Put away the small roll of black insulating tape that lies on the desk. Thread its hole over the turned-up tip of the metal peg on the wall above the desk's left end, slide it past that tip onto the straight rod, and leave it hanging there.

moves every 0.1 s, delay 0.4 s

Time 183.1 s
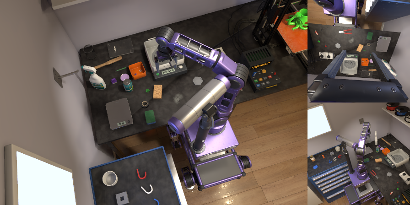C565 R495768423499600500404499472080e570733388

hold
R501500502
R504502507
R510504515499500499500
R518506524497500499500
R526509533496500499500
R536511540495500500500
R545513543495499500500
R556515544494499501500
R566518542493500502500
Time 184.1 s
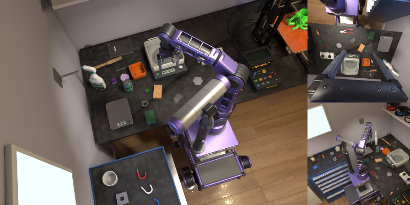C565 R499769429500600498404500472080e570733388

R576519538493500504500
R584519530494500505500
R591520519495500507500e512501497
R593521507496501509500e511501495
R592521495497501509500e510501494
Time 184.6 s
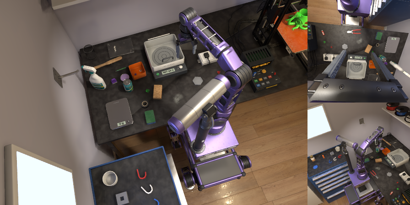C565 R525777452499599487404495472080e573734388

R588520485499501510500e509501494
R583518475500501510500e508501492
R574517467502502510500e506501492
R564516462503502509500e504501491
R554514461504502508500e502500492
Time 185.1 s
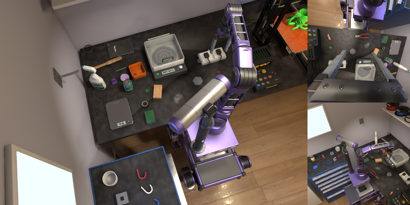C565 R573788460484596477406478474080e578734387

R544511462504502507500e502500493
R534509465504501505500e501500494
R524507472504501504500e500500495
R516505480503501502500
R509503488501500501500
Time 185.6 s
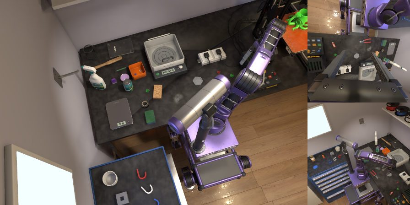C565 R608797445467592481411463476080e583735382

R503502495500500500500
R501501499
hold
hold
hold
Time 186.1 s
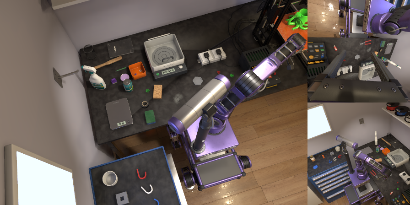C565 R623801429458590488414457475080e583735380

R498498501
R496495503501500499500
R494493505502500499500
R491491507502500498500e487498503
R489490510502500498500e484497504
R486490513502500497500e481497508
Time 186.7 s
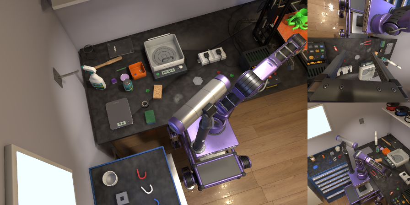C565 R623801429459590488413457475080e583735380

R485492516502500498500e479498511
R484495517501500498500
R484499519e481500519
R484503520e483501522
R486508521499500501500e486502526
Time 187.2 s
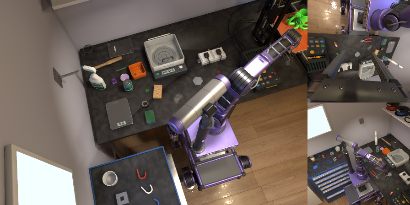C565 R617796435463592492412462473080e575733382

R487511522498500502500e490503526
R490512519498500502500e495504524
R492513516498500503500e498505521
R494513514498500503500e500504519
R496512511499501503500e501504515
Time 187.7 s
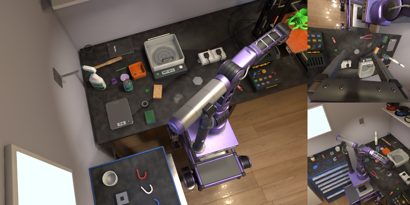C565 R608797445463593491411462473080e565734393

R497509508e501503510
R498505504500500501500e501502506
Re501500502
hold
hold
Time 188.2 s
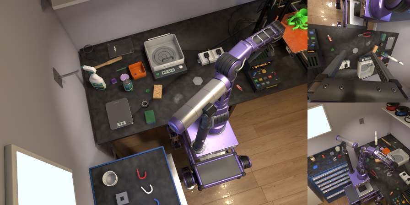C565 R605803453459590488413457475080e564736404

R495502508499501500500
R487504516499503499500
R477507526499506498500
R470508531499508498500
R463510534498509498500
R458511534498511498500
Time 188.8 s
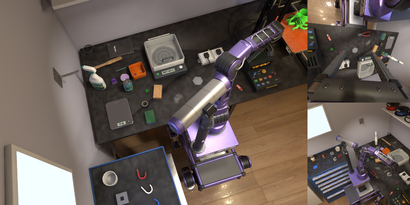C565 R604804454458590488413456475080e563737406

R455512531499512497500
R454513528498513497500
R453512524498514497500e484500496
R452513522498515497500e483500495
R451514518498515496500e484500493
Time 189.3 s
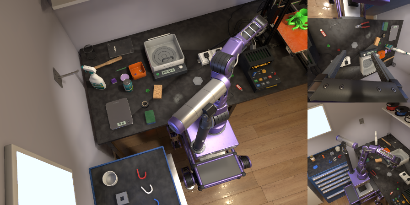C565 R589808469460591491410459488080e558737408

R450514515498516496500e485500492
R449514511498516496500e485500491
R448515508497517497500e484501492
R448516505497518496500e482502492
R448517502497518496500e480503491
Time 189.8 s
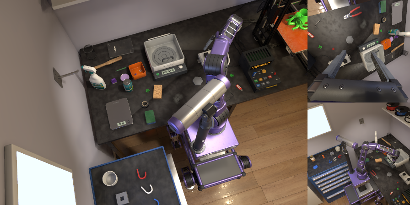C565 R561816483465593497407465516080e549738406

R449517499498517496500e478504491
R450517496498518496500e475506491
R450518492497518496500
R451519490497518496500
R452520488497518496500
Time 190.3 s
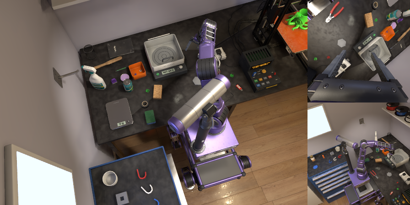C565 R533824486472596502415474546080e539739402

R453521485497518496500
R453522482497517496500e466516486
R455523480497517496500e465518484
R457524478498517497500e467519483
R459525476498516497500
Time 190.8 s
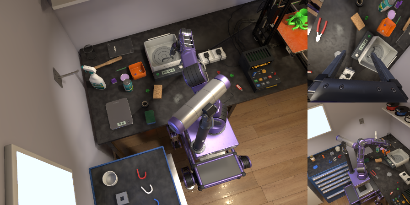C565 R506834482481598505433483573080e525743396

R460527474497515497500
R462528472497515497500
R464529471497514497500
R466531470498513497500
R468534470498512497500e477526482
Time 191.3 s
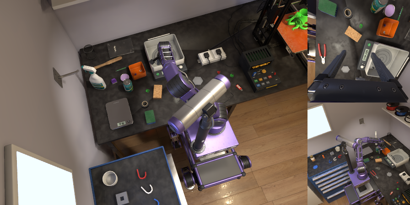C565 R482847471490599505458491590080e507753388

R471535470498512497500e478527483
R474538471498511498500e480526485
R477541473499509498500e482526487
R481545475499506499500e484526490
R484547478499503500500e486526493
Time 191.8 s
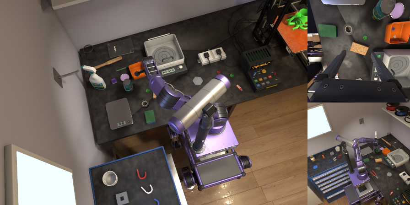C565 R463863455497600502482497598080e494765378

R489546484
R493543490
R496533495
R498522498
R500511499
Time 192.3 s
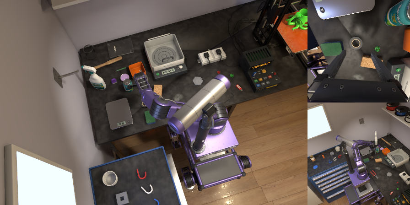C565 R451886440500600500497500600080e484780372

hold
hold
hold
R500500500
R500502500
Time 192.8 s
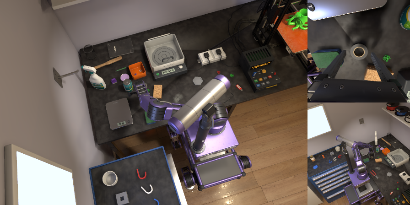C565 R449902437500600499497501600080e480788373

R500504500
R500505500
R500506500
R500506500
R501505501
R501505501501501500500
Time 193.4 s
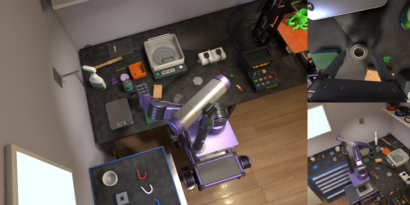C565 R449902437500600500497500600080e480788373

R500506500
R499506499
R500505500
R500505500e497507500
R500505500500500500461
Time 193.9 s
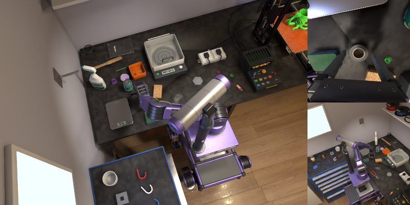C565 R449906438500600500497500600080e479790374

R500504500
R500502500
hold
hold
hold
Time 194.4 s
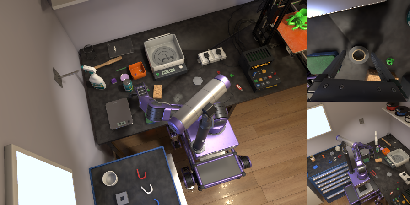C565 R449909438500600500497500600079e478792374

R500501500
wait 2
R500492500
R500482500
R498470500500499501500
R497461501499499502500
R494453501499499505500e515470496
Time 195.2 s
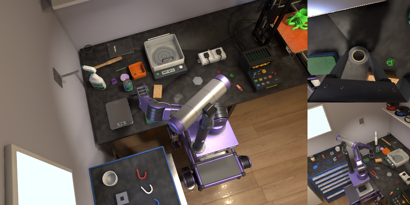C565 R449909438500600500497500600059e478793374

R491449501499498507500e518468496
R488446500499498509500e520466498
R486446502498498510500e522466502
R484447502498497511500e523469504
R481447502498497512500e523471505
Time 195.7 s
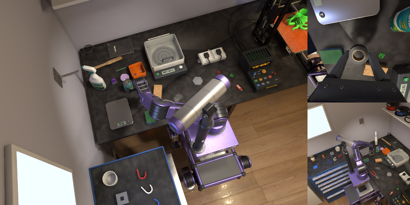C565 R447889438494600499496500600059e483781372

R479447501498497513500e523473506
R477448502498497514500e522476507
R476449502498497515500e521480508
R475449502498497515500e519482509
R473448501497497515500e516485510
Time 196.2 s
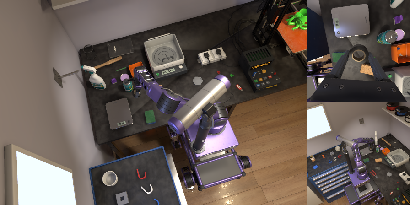C565 R439860438474597495491502600059e495764373

R471449501497497515500e513489510
R471451501498496515500e511492510
R470451501498496515500e508494511
R469451501498497515500e505496511
R467452500498498514500e502499510
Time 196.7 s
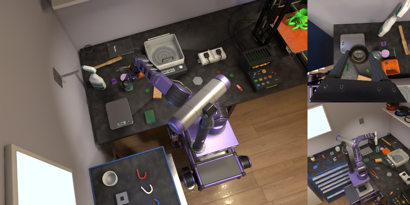C565 R426832439450586489484503599059e506753377

R467452499498498513500e498502510
R466453499498497513500
R466454499498497512500
R467456497498498511500
R470461496499499509500
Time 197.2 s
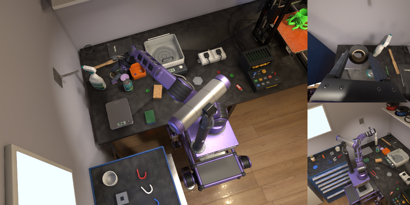C565 R409806439431570483478502598059e509751383

R475468496499499507500
R482477497499499505500
R488485498
R494492498
R498497499500500501500
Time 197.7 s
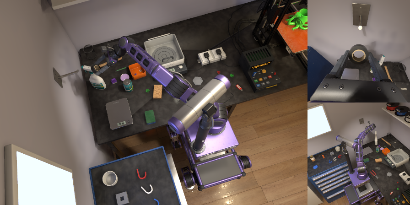C565 R393785437420556478474501596059e505754389

R500500500
hold
R499500500
R493498498500500502500e495504499
R486497496499500504500e493506499
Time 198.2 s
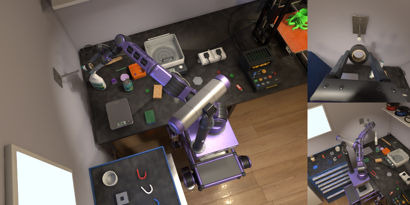C565 R388777436418552477473500596059e503756392

R479497494498500506500e492508501
R476495493498500508500
R476498493498500508500
R479499494498500507500
R483502496499500506500
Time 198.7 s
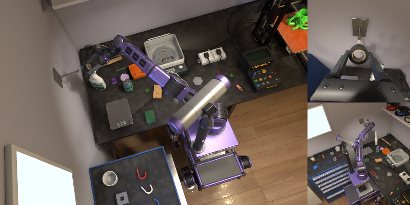C565 R385777435417550476473500596059e502758392

R486504496499500504500
R487505496499500504500
R488506497499500505500
R487506497498500508500
R487504496496500512500
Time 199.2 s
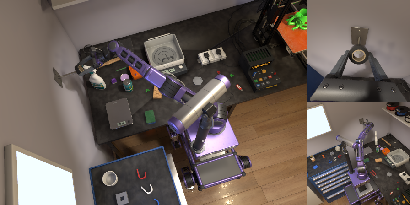C565 R372776432411538474472500596059e497762393

R486503496496500516500
R486503497496500516500e494508501
R486504497496501513500
R485506496497501509500
R487504497499500505500
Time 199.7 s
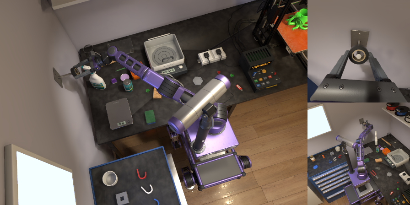C565 R365779429406522473472500596059e495765394

R489503497
R494501498
hold
hold
R500501500500500499521
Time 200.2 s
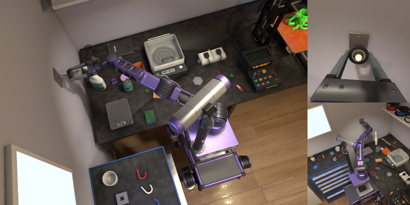C565 R358781427404504472472500596059e491770395

hold
R500500500500500500500
hold
R501499500
R508499502
R517499504
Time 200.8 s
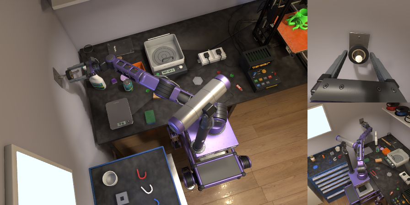C565 R357781427404505472472500596079e490771396

R528498507
R535498510e519477494
R542497511e521476494
R545498512e524475496
R542498511e523478498
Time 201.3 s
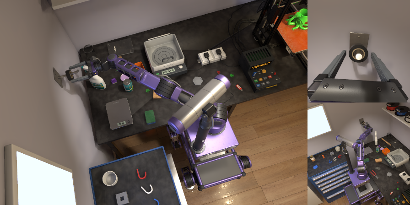C565 R361781428404505472472500596080e493768395

R536498510e519483499
R526499507
R518499505
R509500503
hold
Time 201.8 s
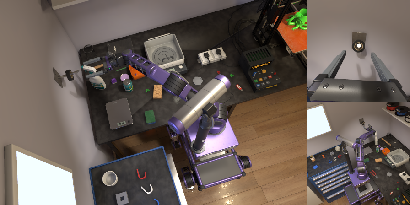C565 R382780434404504473473500596080e504755393

hold
hold
hold
hold
hold
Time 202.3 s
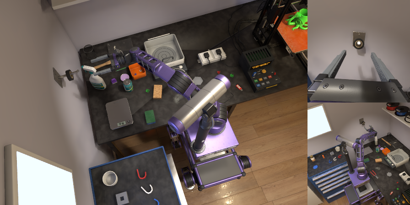C565 R391779437404505472472500596080e509752393

hold
hold
hold
hold
hold
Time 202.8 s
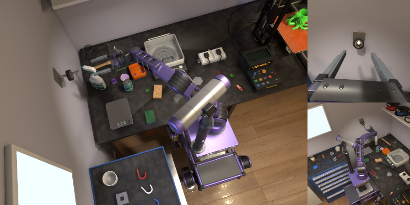C565 R391779437404505472472500596080e509752393

hold
hold
hold
hold
hold
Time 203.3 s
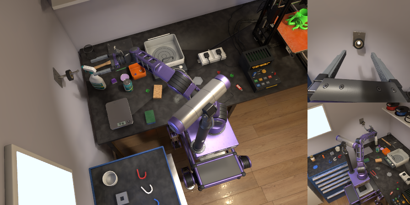C565 R391779437404505472472500596080e509752393

done
